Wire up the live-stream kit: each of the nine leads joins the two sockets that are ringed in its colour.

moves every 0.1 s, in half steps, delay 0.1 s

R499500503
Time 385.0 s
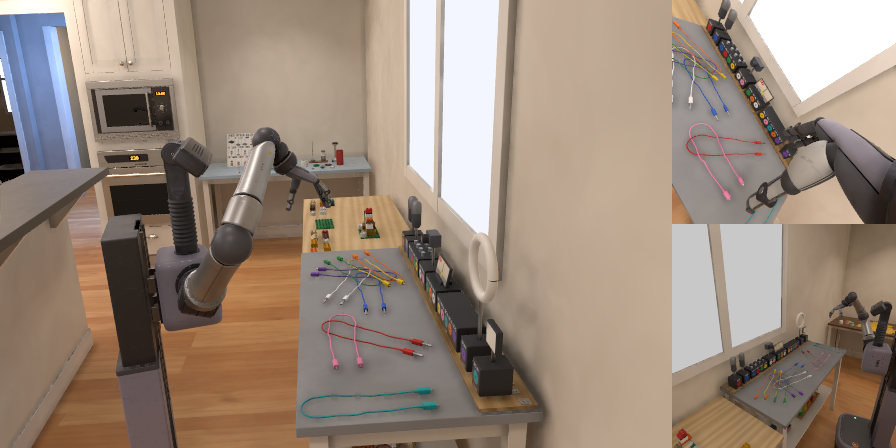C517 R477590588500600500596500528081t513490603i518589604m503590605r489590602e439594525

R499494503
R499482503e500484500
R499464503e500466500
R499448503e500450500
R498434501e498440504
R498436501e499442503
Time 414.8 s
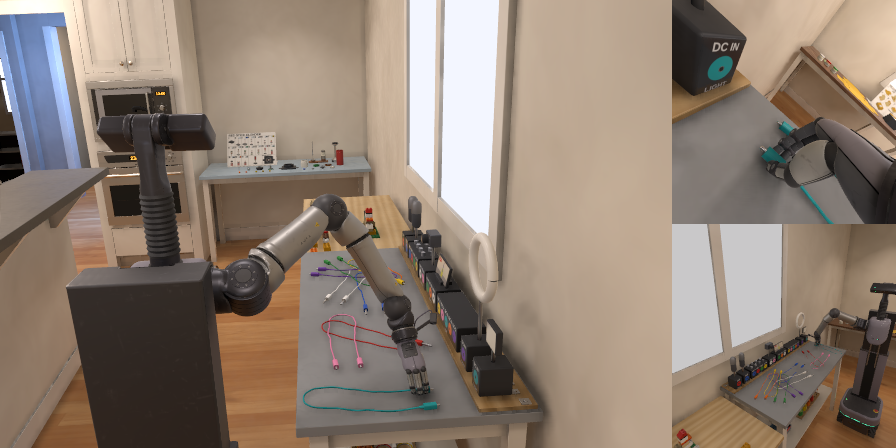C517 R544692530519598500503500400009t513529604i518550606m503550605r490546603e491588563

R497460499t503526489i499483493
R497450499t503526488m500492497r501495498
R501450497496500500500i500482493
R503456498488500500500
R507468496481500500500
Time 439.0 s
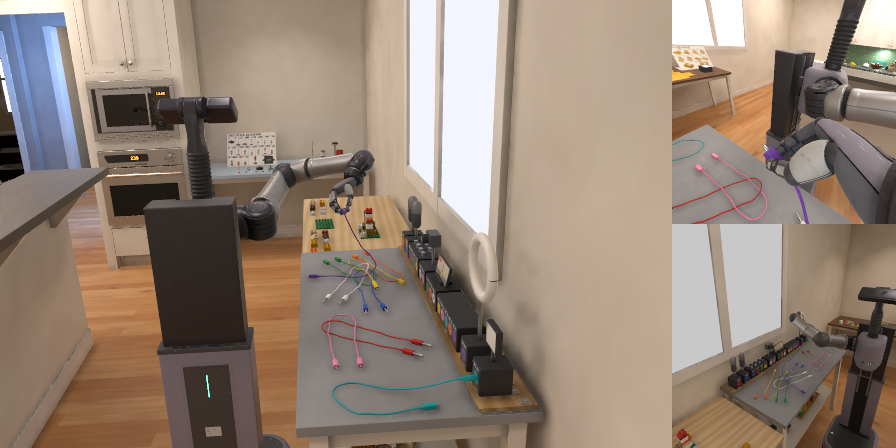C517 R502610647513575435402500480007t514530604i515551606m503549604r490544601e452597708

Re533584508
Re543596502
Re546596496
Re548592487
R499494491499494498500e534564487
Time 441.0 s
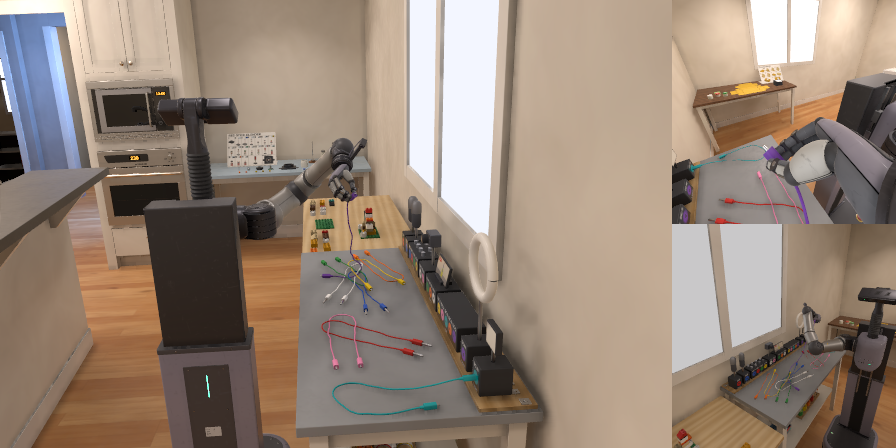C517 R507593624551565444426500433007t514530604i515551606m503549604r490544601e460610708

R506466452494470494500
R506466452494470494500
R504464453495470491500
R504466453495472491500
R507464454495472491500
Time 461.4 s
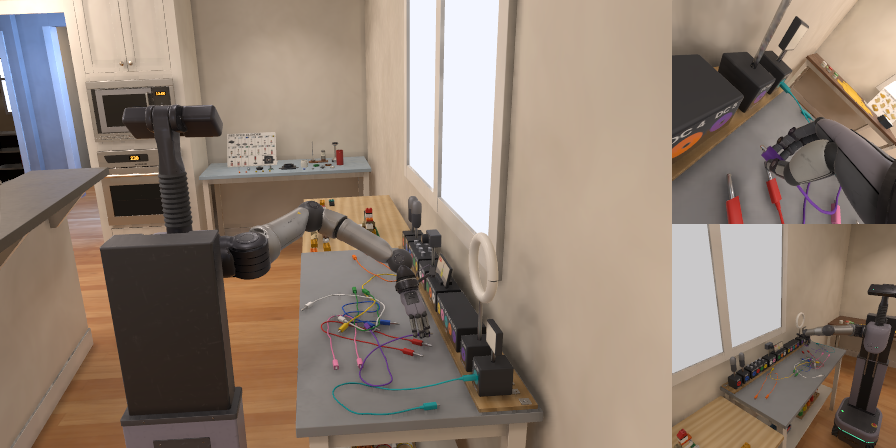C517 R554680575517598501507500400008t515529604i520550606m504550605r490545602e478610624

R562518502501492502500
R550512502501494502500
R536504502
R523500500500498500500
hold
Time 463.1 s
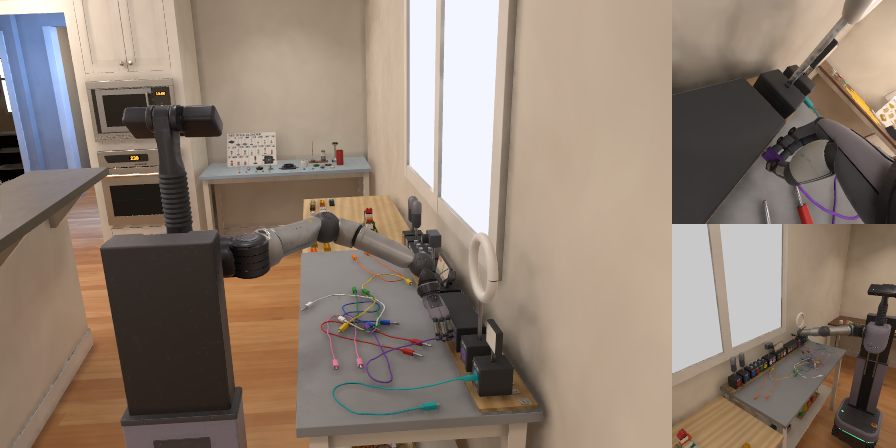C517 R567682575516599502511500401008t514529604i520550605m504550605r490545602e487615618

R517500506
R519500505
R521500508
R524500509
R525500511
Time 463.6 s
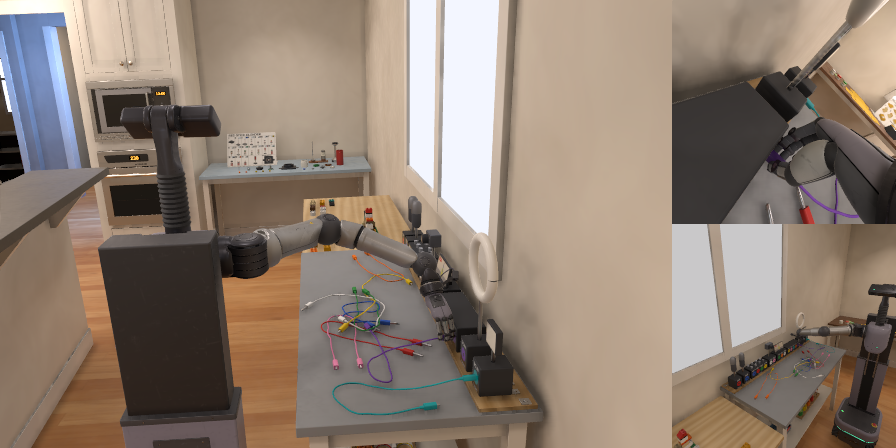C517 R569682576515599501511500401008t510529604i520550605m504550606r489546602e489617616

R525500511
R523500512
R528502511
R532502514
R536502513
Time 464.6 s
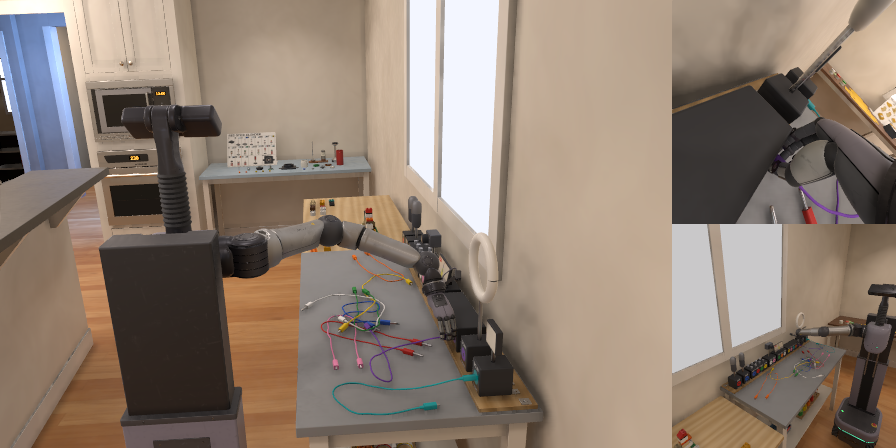C517 R570682576515599501510500400008t510529604i519550605m504550605r490546602e490617615

R508502505500498500500
R505502504501496497500
R497500502
R490500499
hold
Rt503528487i497482493
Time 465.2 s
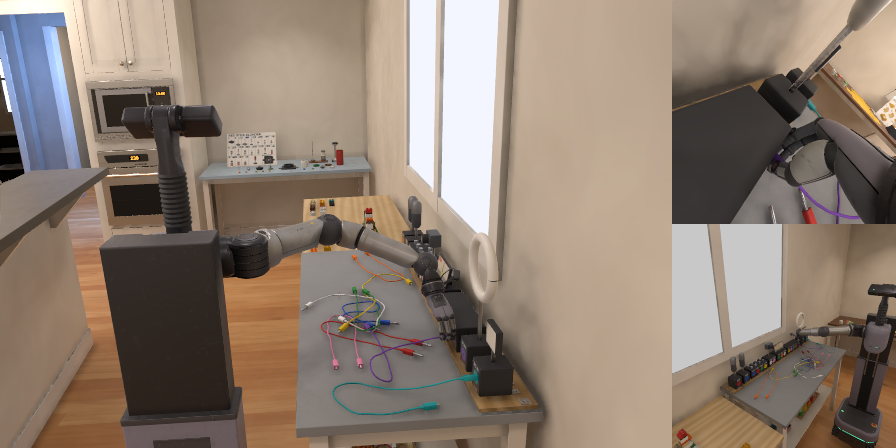C517 R569682576517599502511500401008t512529604i520550605m504550605r490545602e488616617

R493500500
Rt504528487
hold
Rm500491496
Rt503523490i499485494m500494497r500499499
R496502500t501509497i499495498m499500499r500505500
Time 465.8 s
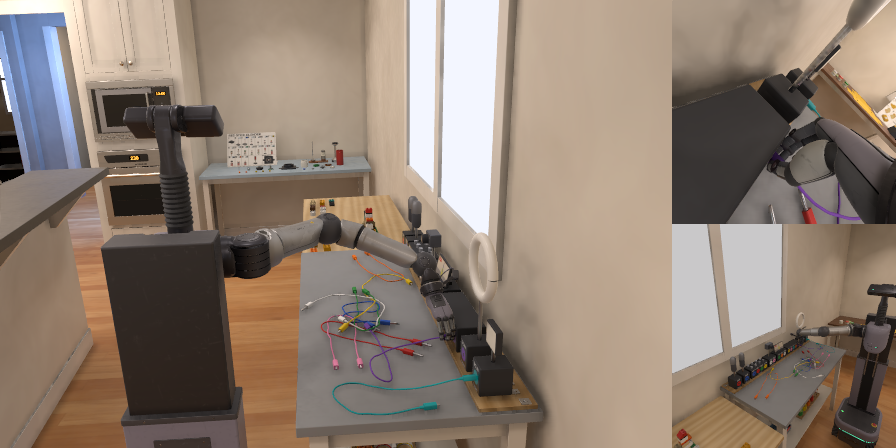C517 R569682576517599502512500401008t512529604i518550606m504550605r490545602e488616617

Rt500496500i500504499m499505500r500508500
R495500499t500493500i500506499m499506500r500510500
R495498499t500492500i500505499m500505500
R495496499t500495500
R484482500t500499500i500501500m500501500
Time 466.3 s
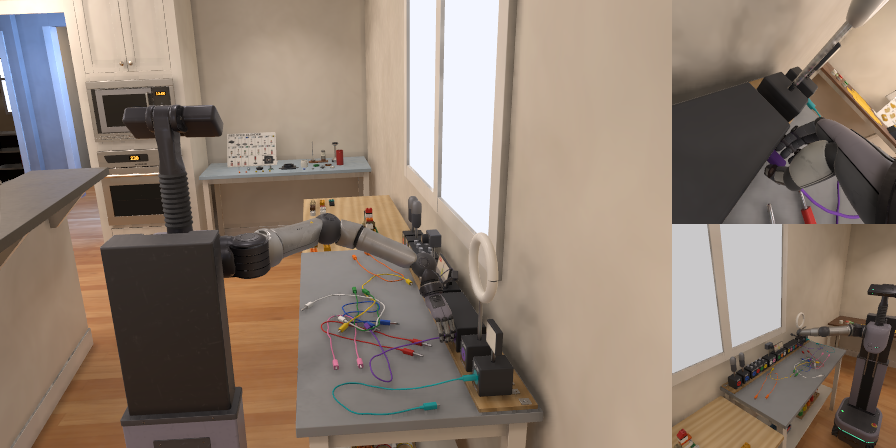C517 R568682576516599502511500401022t512522604i518557605m504557605r490556602e488616617

R469468500
R443458506499514503500
R420456515500532504500
R413470526500550507500i500499500
R417486533500562507500
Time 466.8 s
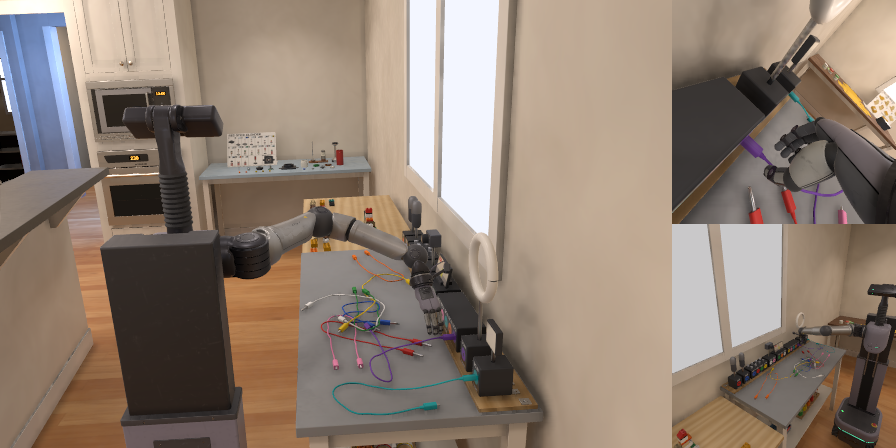C517 R557675578515599500498501400022t512522604i518557605m503557605r490556602e480611623

R424502536501568509500
R429510538501572509500
R429512538503572510500
R429510538503572510500
R428510536505570509500
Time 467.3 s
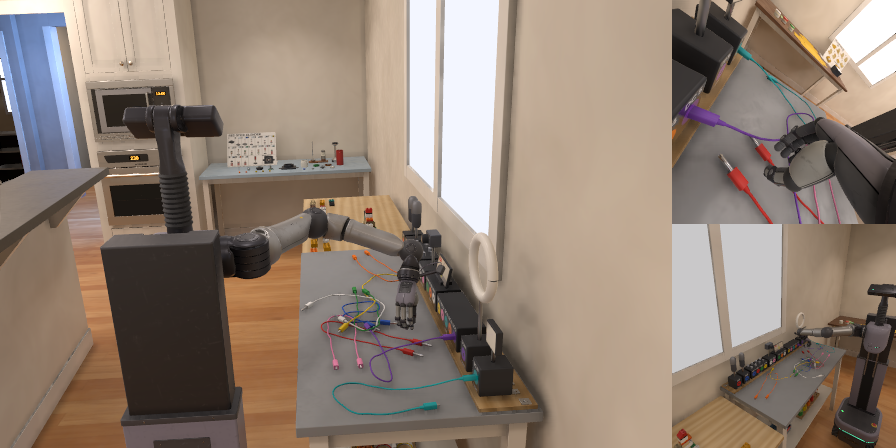C517 R542677585508600496450500414021t512522604i518556605m503557605r490556602e478613624

R428510536505570509500
R428512536507570508500
R429512538506570506500
R435510535508564505500
R443508530507556503500
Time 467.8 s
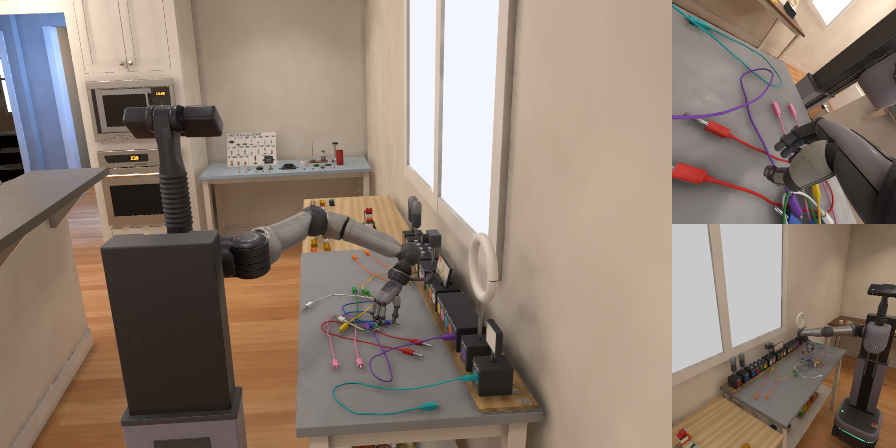C517 R529680593502600497417500445021t512522604i518556605m503557605r490556602e478612625

R455506522505544504500
R465504516504532502500
R477504509503522501500
R485502507503514501500
hold
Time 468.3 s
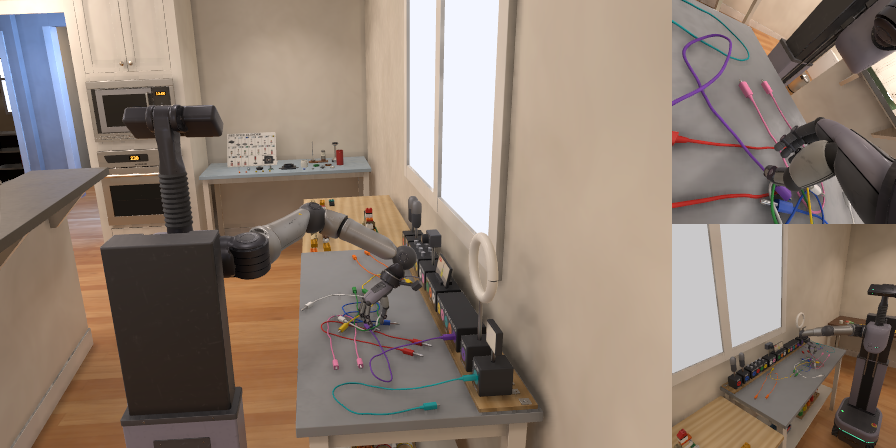C517 R521681597500600500404500470021t512522604i518556605m503557605r490556602e477610625

R496500500
R497500499
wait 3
Rt500498501i499504501m500498499
Rt500489502i499513502m500488491r500493496
Rt500478501i497524501m501482477r501480482
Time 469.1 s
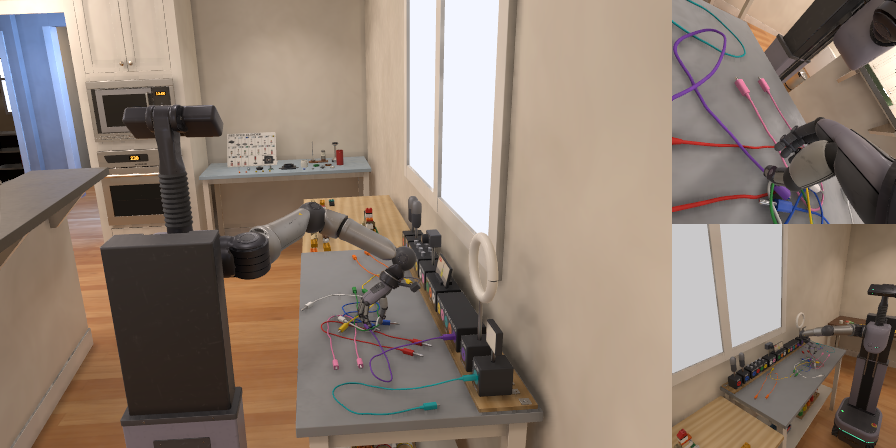C517 R520681597500600501404500472023t512521605i517558606m503555604r490556602e477609625

Rt501472499i496527498m502483467r502479468
Rt500478497i496519497m501494471r500487464
Rm501498484r500497475
Ri499503499m500500491r501499489
Rr501500495
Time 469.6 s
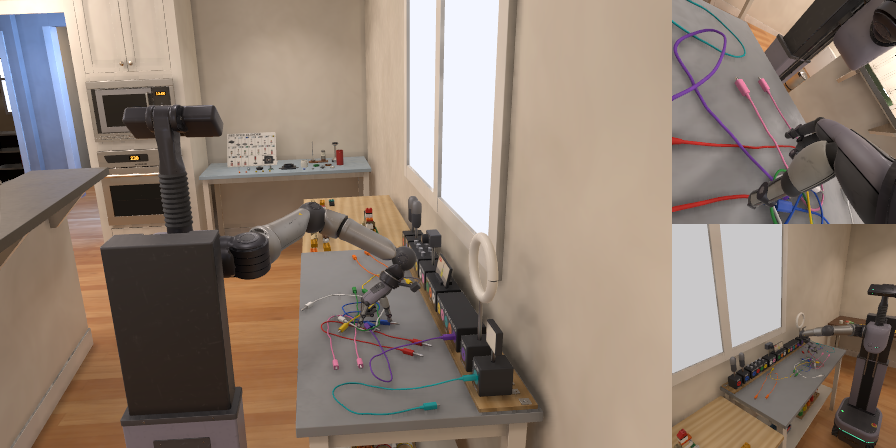C517 R520681597500600501404500471059t512491603i513588604m505537566r491534560e477609625

Rt500499500r501500497
hold
R497502499t501508500i500492501r500500499
R497506499t501513496i500488496
R497508499t500512493i500488492
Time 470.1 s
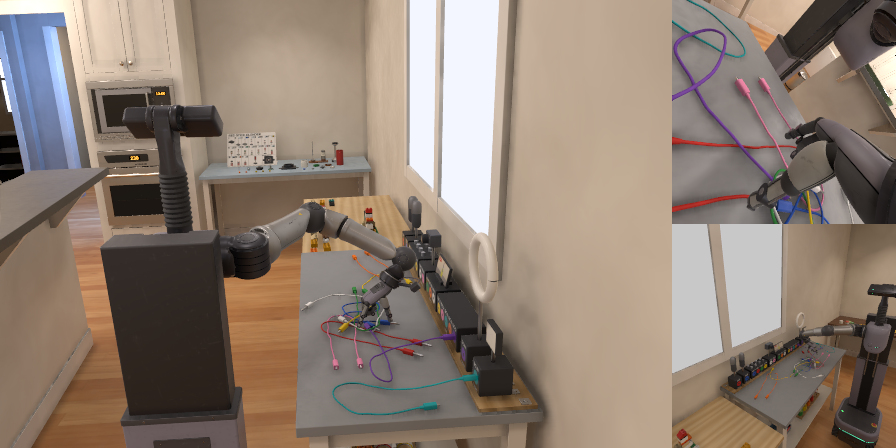C517 R520682597500600501404500471048t513497603i513580605m505537562r492534556e477610625

R498510501t500512487i500489487
R498510501t500512490i500490490
R496510500t501512494i501490495
R496510500t501510498i501490499
R497510499t501512499i501488500
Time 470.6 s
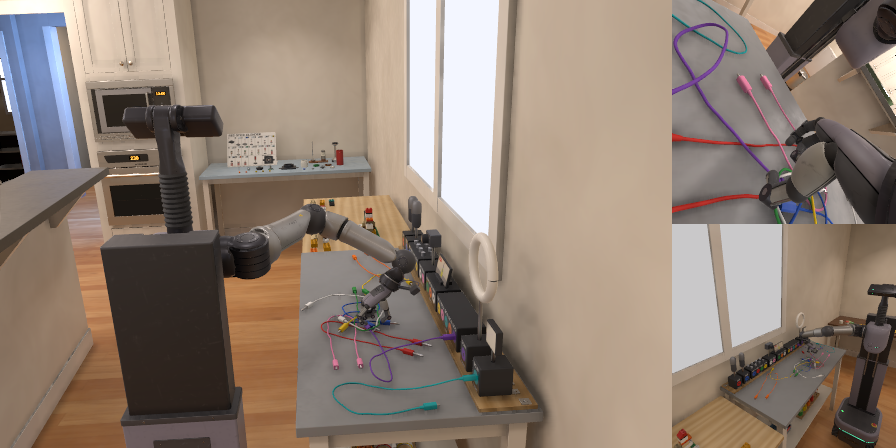C517 R520684597500600501404500472021t514516591i514562592m505537562r492534556e477611625

R497512499i501495500
R498512501499500498500i501495500
R497518502t500501500i500499500
R495532503t500496499i501494498m500500499r500500499
R494542501t500497500i500498500m501500500
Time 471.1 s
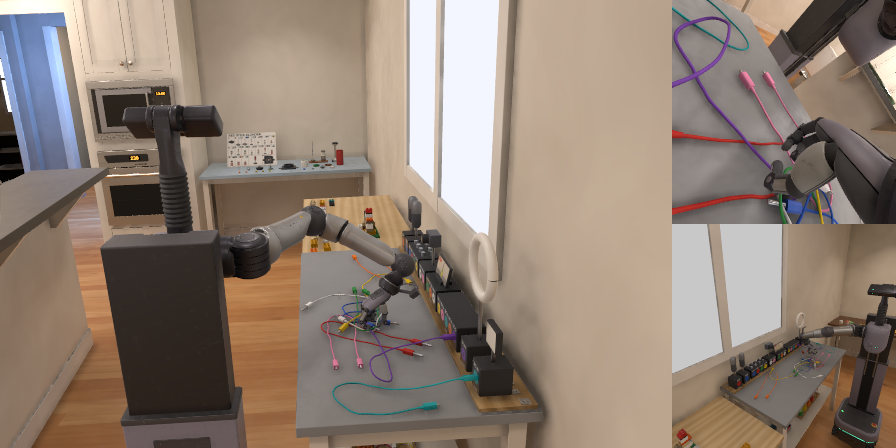C517 R520688598500600500404500471009t514524590i515554591m505536562r492534556e477613625

R497546499t500501499i500498499m501500500
R497538499t501509497i501493497m500500498r500500498
R497528499t500502500i500499500m499500500r500500501
R498518501500500500500t501505499i501496499m499500499r500500499
Rt500498502i499504502m500500502r500500501
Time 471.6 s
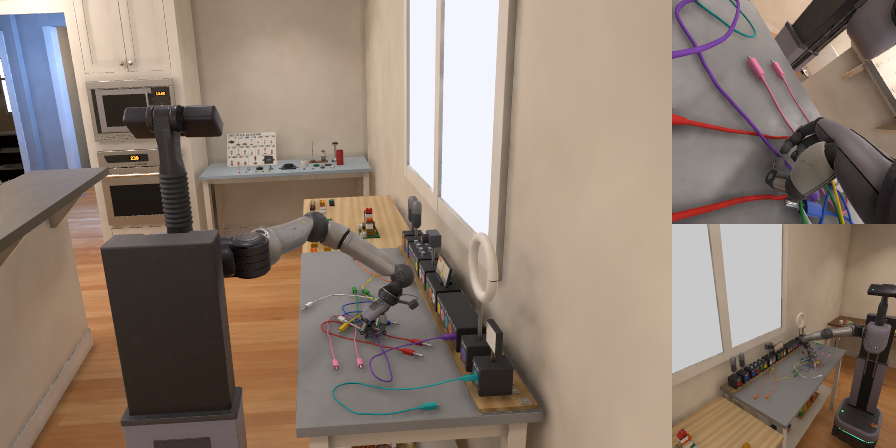C517 R519696598500600500404500471003t515527589i515549590m505536561r492534555e478617624

Rm500500501
hold
hold
Rt500505500i501495500
hold
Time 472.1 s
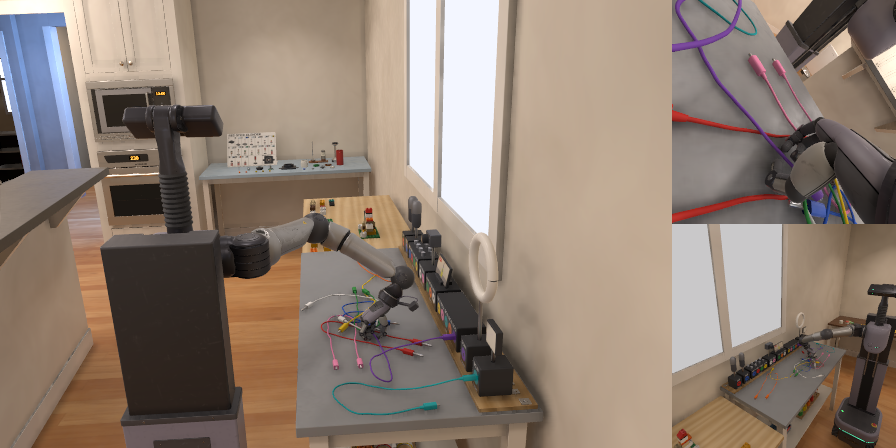C517 R519696598500600500404500471005t515527590i515552592m505536562r492534555e479617624

Rt500505500
Ri500495500
Rt500502500i500495500
Rt500503500
Rt500504500i501495499
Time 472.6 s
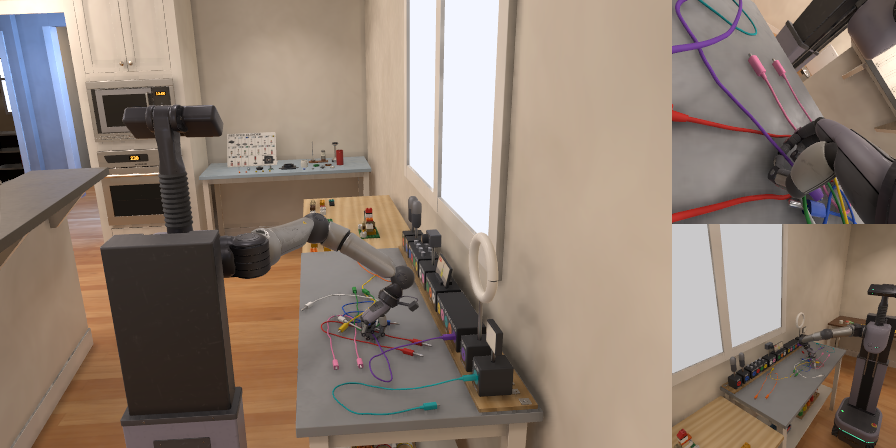C517 R519696598500600500404500471000t515532591i516545592m505536562r492534555e479617624

Rt500504500i501495499
R499500498t500500499i501497499
Rt500503498i500496498
R499502498t500506496i500495496m500500498r500500498
R497502499t500506497i501495497m500500497
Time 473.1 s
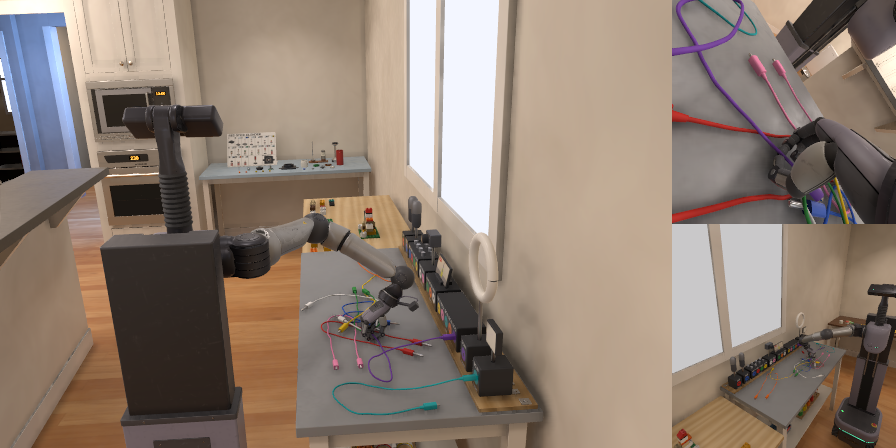C517 R519696598500600500404500471000t515532591i516544592m505536562r492534555e479618624

Rr500500497
Rm500500497
Rr500500498
Rm500500497r500500498
Rr500500498
Rm500500498r500501498
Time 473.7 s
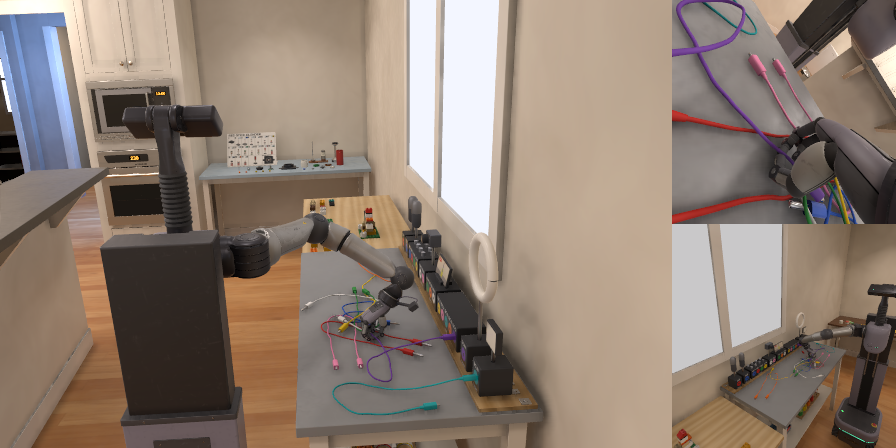C517 R519697598500600500404500472000t515533590i517543591m505536556r492534550e479618624

Rm500501498
Rr500501499
Rr500501499
hold
Rt500506498i500494497
R499498498t501510495i501490494
R500496500t502515492i503487491
R500488500m500500499r500501499
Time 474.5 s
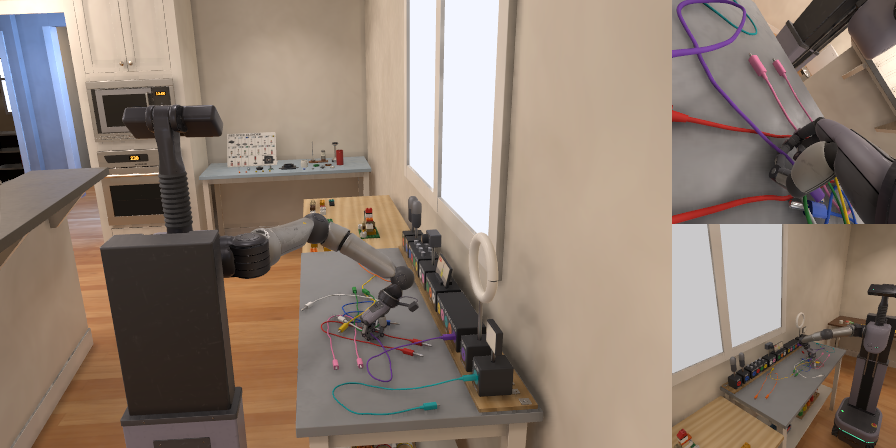C517 R519697598500600500404500471000t515535589i516541591m505537554r492535549e479618624

R500480500i502488491
R500470500i503488491
R498462501r500500499
R500450504t503513492m500501499
R500438507t503513492
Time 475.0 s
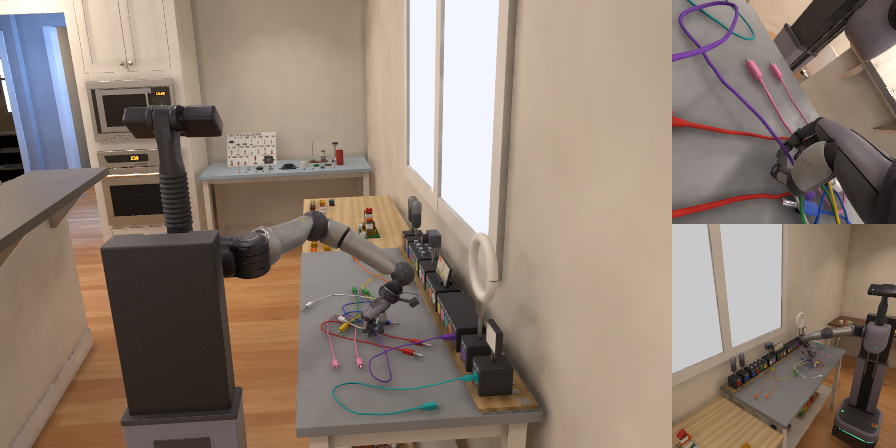C517 R520693598500600500404500471000t514535590i516542591m505537553r492536547e478615625

R500432507
R496428509
R495428510
R493430509
R495440508
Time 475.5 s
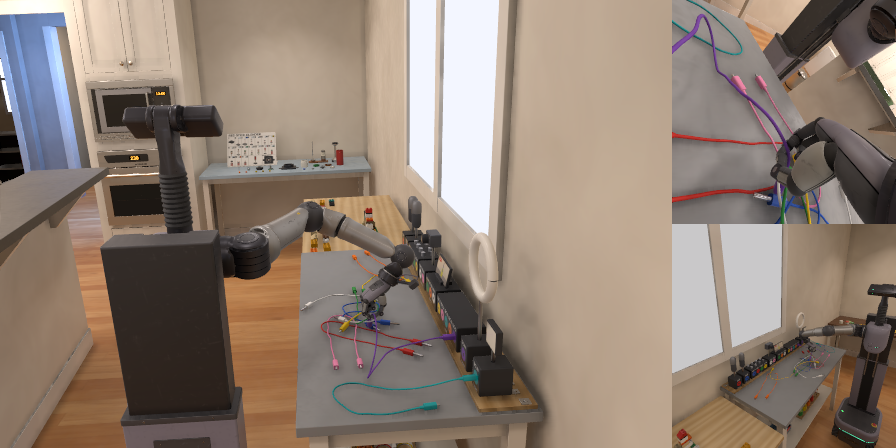C517 R520678600500600500404500471000t514535590i516542591m505538553r492536547e474607626

R496452505e492466498
R496464505e497466495
R497474502e500468493
R497484502e501480495
Re501490497
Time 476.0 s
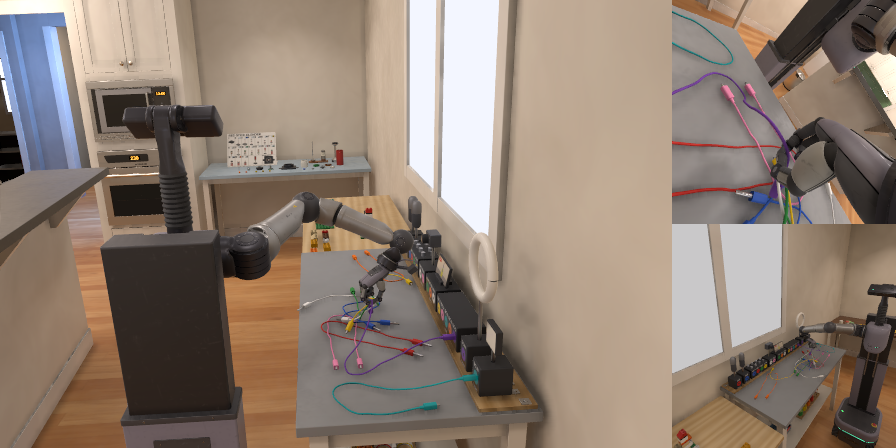C517 R519669601500600500404500471000t514535590i516542591m505538553r492536547e473600626

hold
hold
hold
hold
R500492496500508500500
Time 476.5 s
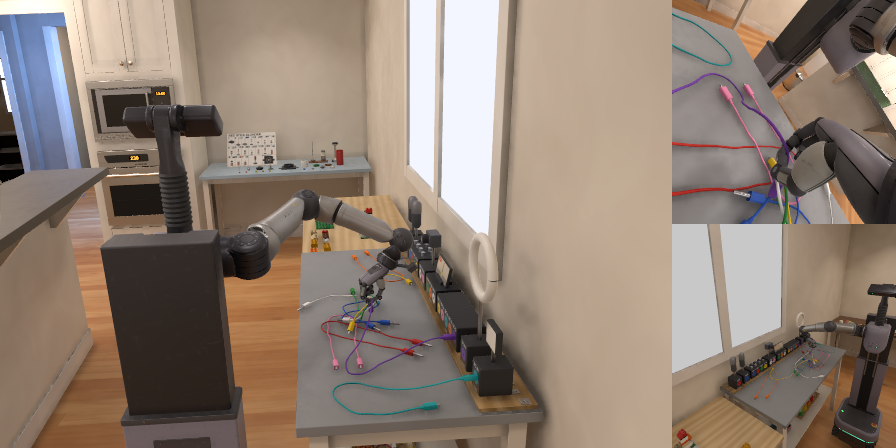C517 R519669601500600500404500471000t514535590i516542591m505538553r492536547e473600626

R500486493500518500500
R501478490500532500500e520472479
R503472486500542500500e526460470
R506470475500552500500e535448458
R506470464500558500500e537456457
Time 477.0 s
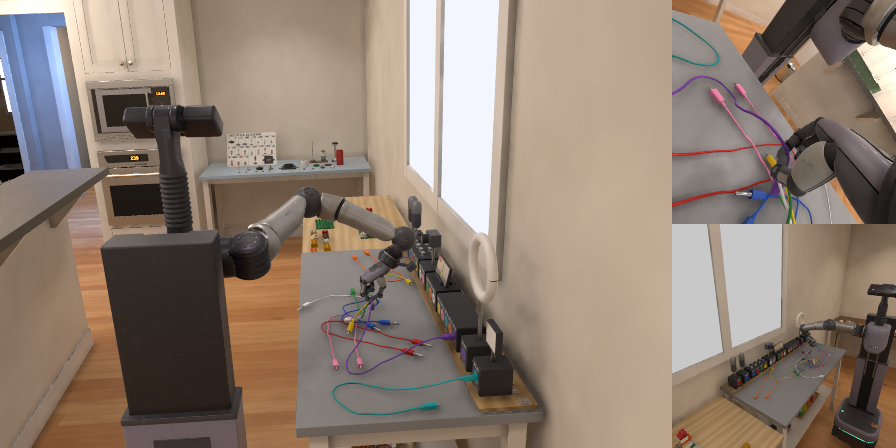C517 R520665600500600500401500490000t514535590i516542591m505538553r492536547e477594622

R507476454500558500500e537466457
R508480446500556500500e536470455
R508484444498552501500e537470452
R506486445498548501500e534476456
R506490452500540500500
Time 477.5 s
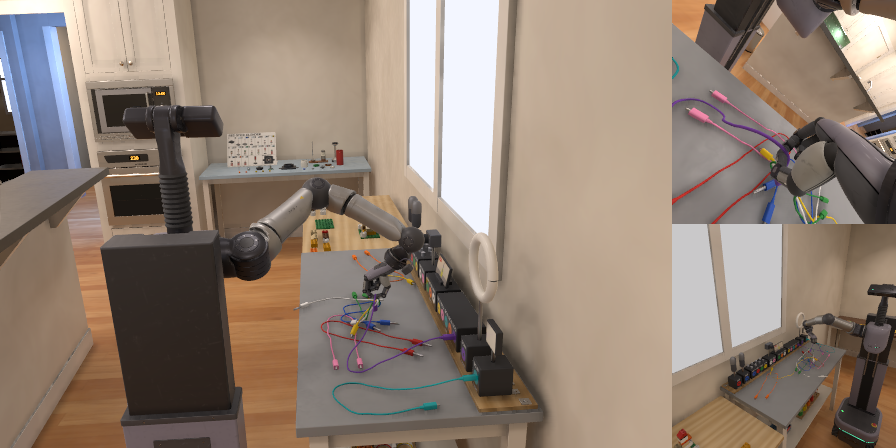C517 R522661590500600500405500530000t514535590i516542591m505538553r492536547e484587612

R504492460500530500500
R501494471500522500500
R500496481500516500500
R500496488
hold
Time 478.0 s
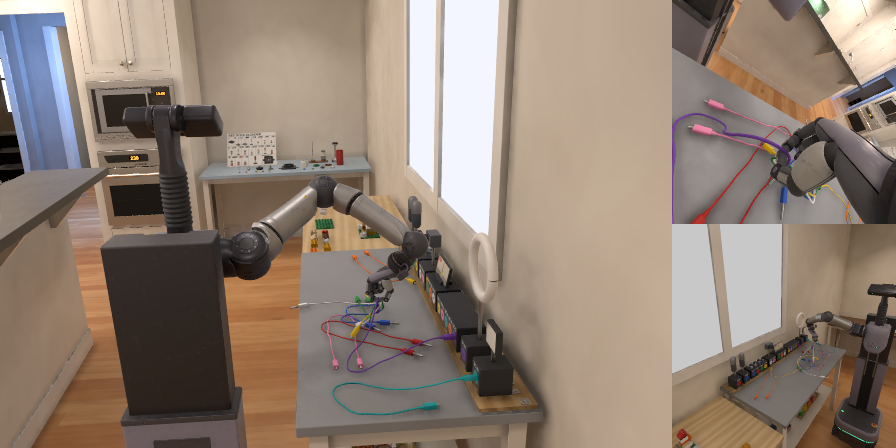C517 R523660583500600500412500548000t514535590i516542591m505538553r492536547e487587609

hold
hold
hold
hold
R501508506
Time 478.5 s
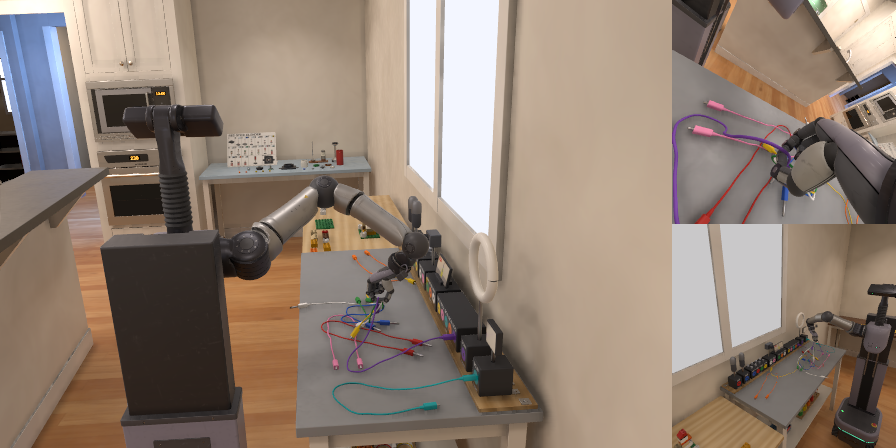C517 R523660583500600500413500549000t514535590i516542591m505538553r492536547e487587609

R504518514
R509534523
R513544529
R515552533
R515556533
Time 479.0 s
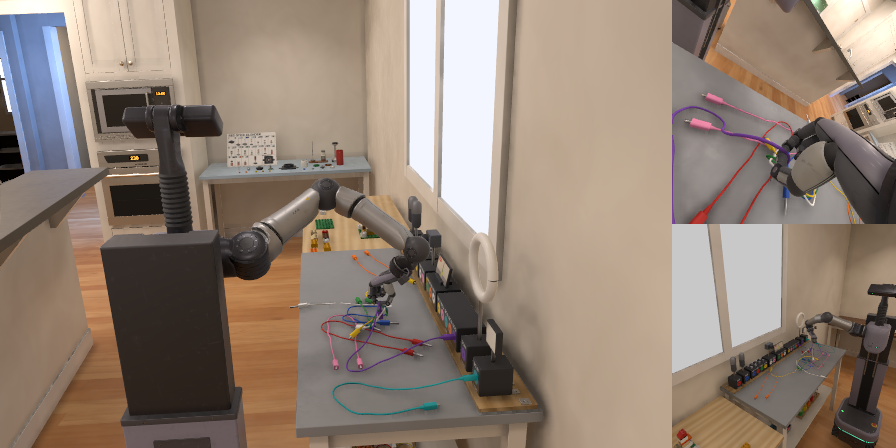C517 R525666586500600500413500549000t514535590i516542591m505538552r492536547e489590609

R511560526501500497500
R505562516
R496560498
R487558482
R480552470
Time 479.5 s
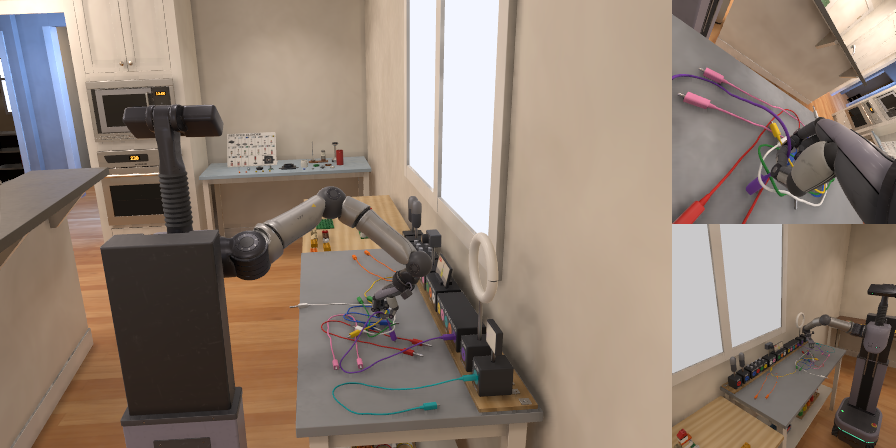C517 R526679590500600500413500549000t514535590i516542591m505538552r492536547e493596608

R476548461
R476550461
R477550462
R481546472
R485538479
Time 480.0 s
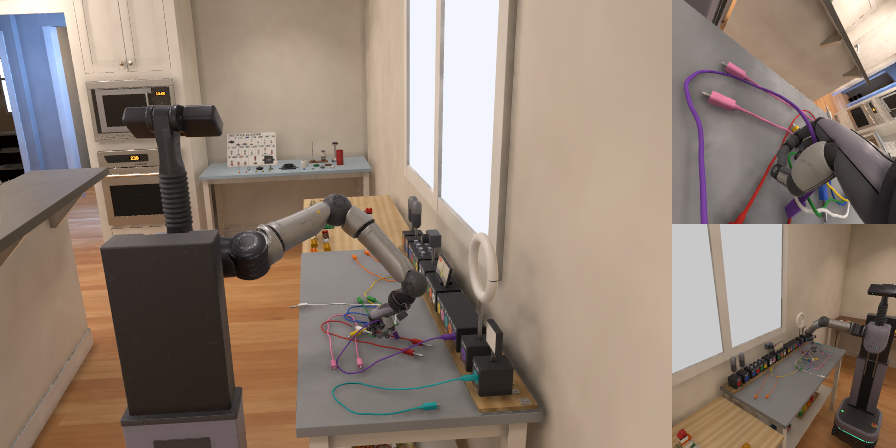C517 R522690582500600500413500549000t514535590i516542591m505538553r492536547e496601605

R490528487t502509495i502492494m500500498r499501498
R495520491t501503498i501496497e509506488
Rt501500499i501500499m500500499r500500499
R497504499t501500499m500499503r500499502
R497500499t501500499m500499504r500499504
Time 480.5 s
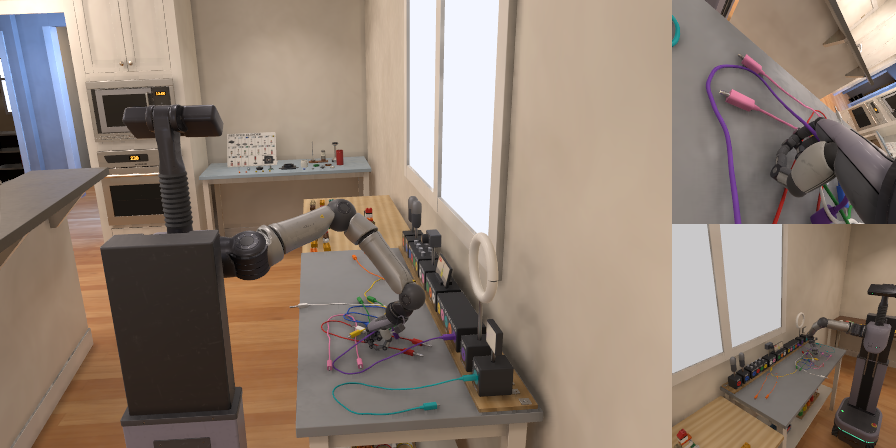C517 R521695580500600500413500549000t514534590i517543591m505538551r491537545e498602603

Ri500499499m500499504r500499504
Rm500500503
Rt500501500m500500502
R501498495t500499501i500501500m500500502r500499501
R506494483t499489503i499512502m500499503r500499503
